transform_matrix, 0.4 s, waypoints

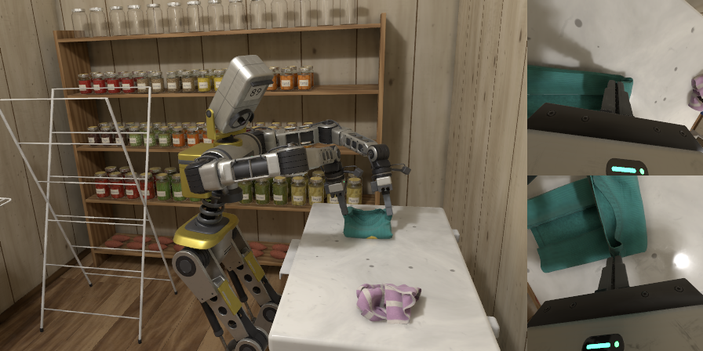R 436 82 927, 25 4 -97, 13 -99 0, 2. L 587 108 927, 25 -30 -92, 11 -93 34, 3. Base. Camera 724 -1401 1535, -35 89 -30, 93 36 -4
right matrix: 0.961 0.127 0.246 0.436 0.122 -0.992 0.035 0.082 0.249 -0.004 -0.969 0.927; gripper: 0.002
left matrix: 0.962 0.114 0.249 0.587 0.189 -0.935 -0.302 0.108 0.198 0.337 -0.920 0.927; gripper: 0.003
base: 0.000 0.000 0.000

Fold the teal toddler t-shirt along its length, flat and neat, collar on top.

right matrix: 0.968 0.126 0.218 0.432 0.110 -0.990 0.082 0.115 0.227 -0.055 -0.972 0.924; gripper: 0.005
left matrix: 0.971 0.115 0.208 0.582 0.178 -0.933 -0.312 0.140 0.159 0.340 -0.927 0.923; gripper: 0.000
